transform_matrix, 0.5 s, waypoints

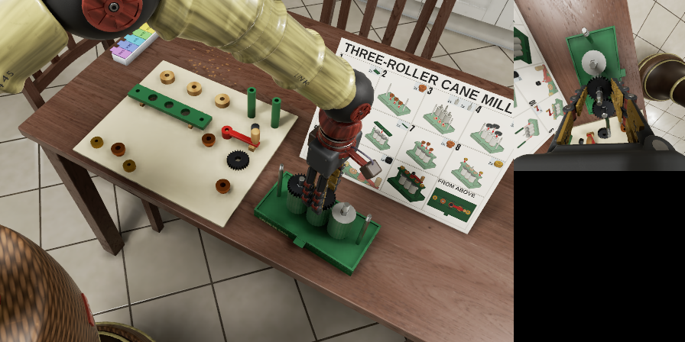R 700 2 127, 0 -1 -100, -95 -32 0, 49. Camera 356 -373 898, 26 51 -82, 90 -44 1
matrix: 0.323 -0.946 0.002 0.700 -0.946 -0.323 -0.005 0.002 0.006 -0.001 -1.000 0.127; gripper: 0.049

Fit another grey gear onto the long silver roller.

matrix: 0.323 -0.946 0.001 0.701 -0.946 -0.323 -0.006 0.002 0.006 0.001 -1.000 0.123; gripper: 0.066
